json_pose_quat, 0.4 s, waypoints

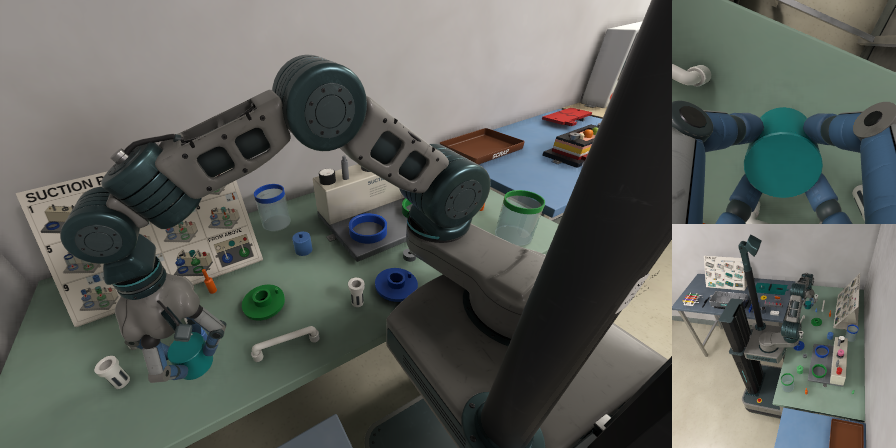R 263 507 80, 0 1 -100, 39 92 1, 51, tips 0 -35 156, 34 0 157, 0 35 157, -36 0 157. Base. Camera -130 376 534, 75 -30 -59, -43 -90 -9
{"arm": {"position": [0.263, 0.507, 0.080], "rotation": [0.002, 0.199, 0.980, 0.003], "gripper": 0.051, "thumb": [0.000, -0.035, 0.156], "index": [0.034, 0.000, 0.157], "middle": [0.000, 0.035, 0.157], "ring": [-0.036, 0.000, 0.157]}, "base": [0.000, 0.000, 0.000]}

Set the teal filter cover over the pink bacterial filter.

{"arm": {"position": [0.338, 0.376, 0.135], "rotation": [0.000, -0.003, 1.000, 0.002], "gripper": 0.036, "thumb": [0.000, -0.022, 0.152], "index": [0.013, 0.000, 0.148], "middle": [0.000, 0.016, 0.149], "ring": [-0.015, 0.000, 0.149]}}
